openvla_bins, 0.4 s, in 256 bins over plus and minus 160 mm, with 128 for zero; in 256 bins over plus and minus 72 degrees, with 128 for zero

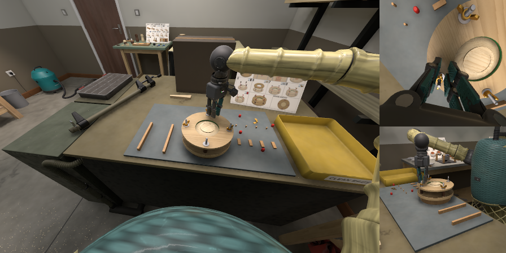R 114 -72 611, -1 72 69, -77 44 -47, 18. Camera 517, 0 -73 -69

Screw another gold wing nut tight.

103 137 116 128 128 128 41
